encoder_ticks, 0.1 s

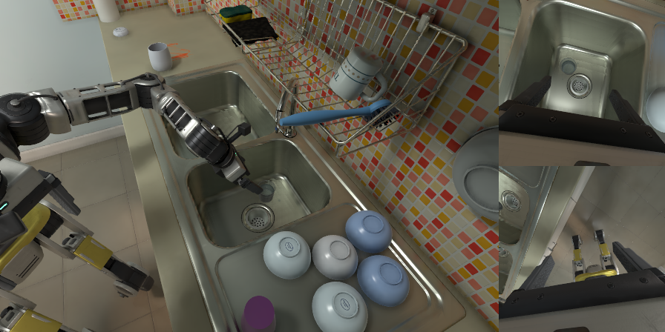R joints 129 12 -90 91 -52 96 -99, 341 12 1151, 0 0 -100, 0 -100 0, 110. L joints 66 62 -64 101 48 -90 79, 518 402 924, 38 37 -85, 71 -71 0, 110. Torso joints 377. Camera 688 -42 1524, -23 60 -76, 94 35 -1
3511,2190,1018,3087,1456,3146,920,110,2794,2752,1319,3195,2597,1023,2948,110,377

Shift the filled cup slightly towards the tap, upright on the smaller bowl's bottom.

3511,2190,1018,3087,1456,3146,920,110,2825,2736,1335,3213,2612,965,2951,110,377
